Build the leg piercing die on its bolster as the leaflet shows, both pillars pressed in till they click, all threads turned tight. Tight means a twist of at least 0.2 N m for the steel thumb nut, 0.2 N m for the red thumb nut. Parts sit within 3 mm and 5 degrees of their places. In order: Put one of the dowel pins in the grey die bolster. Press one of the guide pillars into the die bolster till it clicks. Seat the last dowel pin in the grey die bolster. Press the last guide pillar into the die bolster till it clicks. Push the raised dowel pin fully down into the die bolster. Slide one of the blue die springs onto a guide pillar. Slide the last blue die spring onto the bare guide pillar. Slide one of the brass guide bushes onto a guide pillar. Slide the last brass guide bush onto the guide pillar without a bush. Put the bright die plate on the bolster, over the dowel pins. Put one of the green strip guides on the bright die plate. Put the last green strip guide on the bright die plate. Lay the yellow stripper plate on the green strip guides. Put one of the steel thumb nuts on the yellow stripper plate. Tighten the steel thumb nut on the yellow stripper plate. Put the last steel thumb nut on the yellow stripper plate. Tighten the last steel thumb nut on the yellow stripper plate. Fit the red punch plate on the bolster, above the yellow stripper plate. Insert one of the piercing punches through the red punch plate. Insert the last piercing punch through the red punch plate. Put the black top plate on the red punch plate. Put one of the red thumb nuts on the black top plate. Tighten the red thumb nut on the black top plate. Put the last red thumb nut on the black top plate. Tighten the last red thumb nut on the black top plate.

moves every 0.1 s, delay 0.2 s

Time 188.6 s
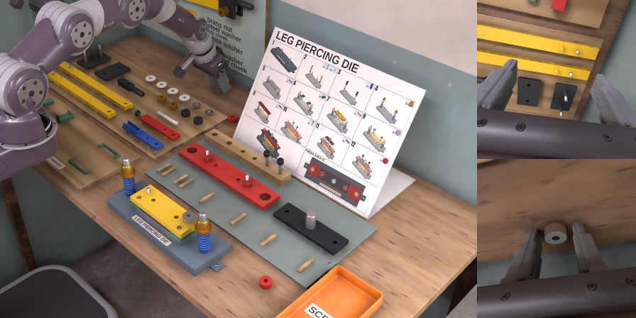C538 R488736637529591528431500572027e435646574 L372701639500600500430500571094e341592603

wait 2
R499491499
R499484498
R495481493
R491481488
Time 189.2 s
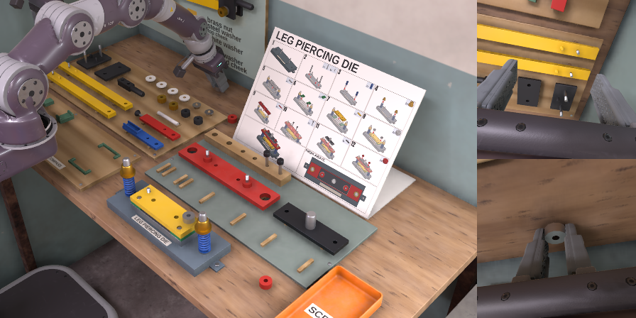C538 R488734637529591528431500572024e435645574 L372701639500600500430500571094e341592603

R490482486
R490484485500499500500
R492482483497495502500
R493480481494490505500
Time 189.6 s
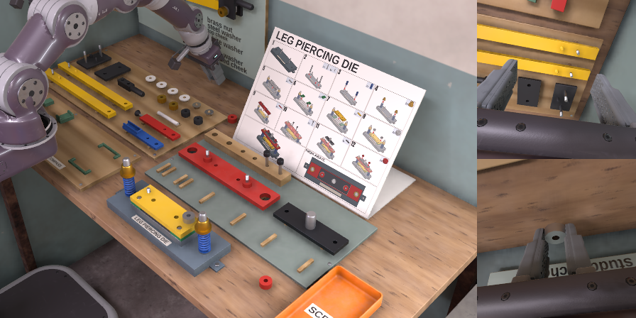C538 R485727633530591528431500572024e433634571 L372701639500600500430500571094e341592603

R493481475493486507500
R492483468492485507500
R491486464491484506500
R490489462490484506500
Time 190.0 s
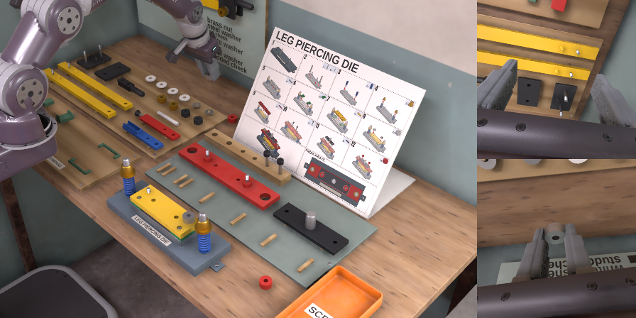C538 R481719624521594526422500562024e433625566 L372701639500600500430500571094e342592603

R491490461490484505500
R491491461490484505500
R491492461489484504500
R492493460489484503500
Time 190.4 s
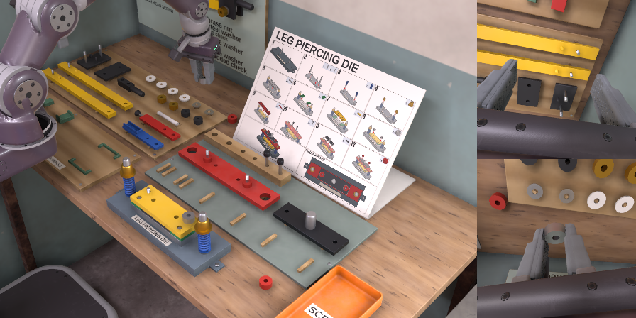C538 R477714608508598516409501542024e433617559 L372701639500600500430500571094e342592603

R492493459491483502500
R491493457494482502500
R491493456497481501500
R491494456499481500500
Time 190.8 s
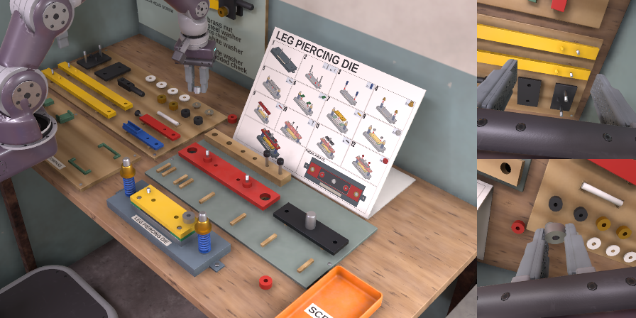C538 R473711591501600503402501518024e432611553 L372701639500600500430500571094e342592603

R491495457501482500500
R491495459503482501500
R491496461506483502500
R492497464508484503500
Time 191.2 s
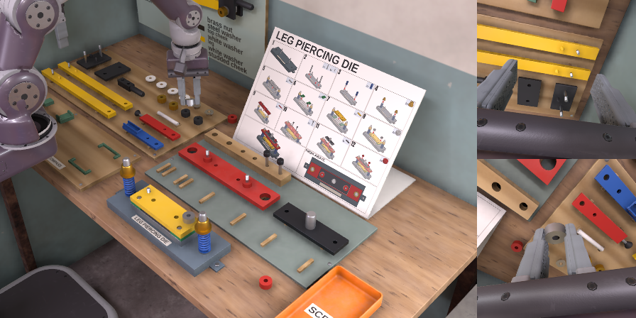C538 R470709573501600502401501490024e429603542 L372701639500600500430500571094e342592603

R492497465509484504500
R491498465509484504500
R490498465509484504500
R490499465509484505500
